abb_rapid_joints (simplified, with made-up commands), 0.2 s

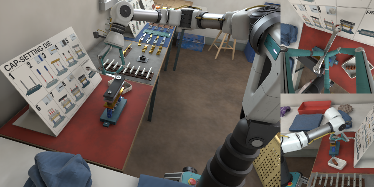R joints 73 48 -69 87 -84 74 -44, 605 -98 118, 9 47 -88, -19 -86 -48, 4, tips 0 -18 168, 5 0 167, -3 0 166. Torso joints 312. Base. Camera 313 575 597, 15 -79 -60, -96 -25 9
MoveAbsJ [73.1,47.7,-68.6,86.6,-84.0,74.0,-44.0], v10, fine, tool0;
g_MoveTo 4.2;
Set_thumb [0.0,-17.7,167.8];
Set_index [5.0,-0.4,166.6];
Set_middle [-2.8,0.3,166.4];
Set_torso [312.5];
Set_base [0.0,0.0,0.0];

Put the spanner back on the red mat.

MoveAbsJ [73.6,45.7,-68.5,83.1,-83.0,75.4,-49.0], v80, fine, tool0;
g_MoveTo 7.3;
Set_thumb [0.0,0.4,156.9];
Set_index [-12.8,-7.2,154.1];
Set_middle [12.8,-7.8,153.9];
Set_base [0.0,-0.2,0.0];
